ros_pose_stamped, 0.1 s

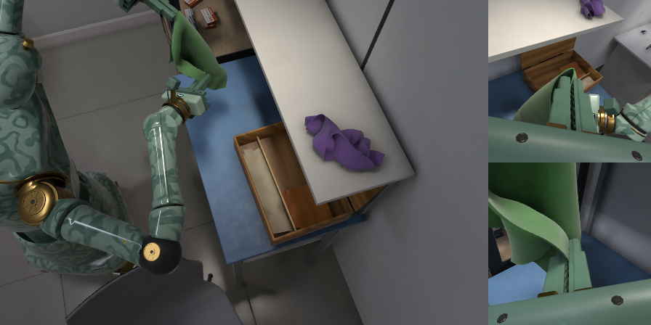R 624 -95 250, 79 56 -24, 61 -72 34, 2. L 585 -43 457, 50 -77 -40, -82 -56 6, 2. Base. Camera 437 -703 1144, 18 35 -92, 89 -45 0
right_pose: {position: {x: 0.6238, y: -0.0950, z: 0.2498}, orientation: {x: -0.697, y: -0.368, z: -0.611, w: 0.077}}
right_gripper: {position: 0.0019}
left_pose: {position: {x: 0.5847, y: -0.0426, z: 0.4572}, orientation: {x: 0.748, y: -0.375, z: 0.472, w: 0.277}}
left_gripper: {position: 0.0018}
base: {forward: 0.0000, left: 0.0000, turn_left: 0.000}

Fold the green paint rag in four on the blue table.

right_pose: {position: {x: 0.6294, y: -0.0961, z: 0.2507}, orientation: {x: -0.656, y: -0.432, z: -0.616, w: 0.053}}
right_gripper: {position: 0.0009}
left_pose: {position: {x: 0.5854, y: -0.0414, z: 0.4533}, orientation: {x: 0.758, y: -0.361, z: 0.465, w: 0.279}}
left_gripper: {position: 0.0004}
base: {forward: -0.0002, left: 0.0000, turn_left: 0.000}
